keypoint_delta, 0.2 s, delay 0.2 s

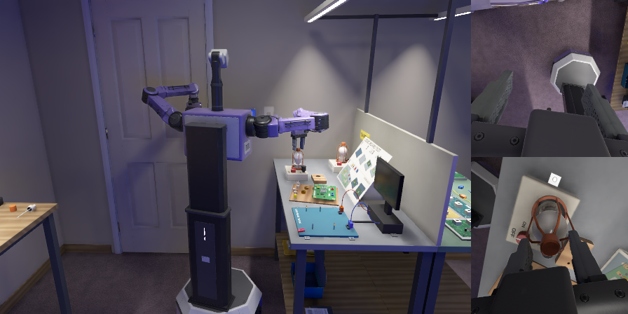R 393 548 1984, 0 100 0, 87 0 50, 50. L -288 407 2232, 0 100 0, 94 0 -33, 94. Base. Camera 731, 0 29 96, 100 1 0

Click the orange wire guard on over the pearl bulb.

R502474496500499499500499499 L500500500 B500500500
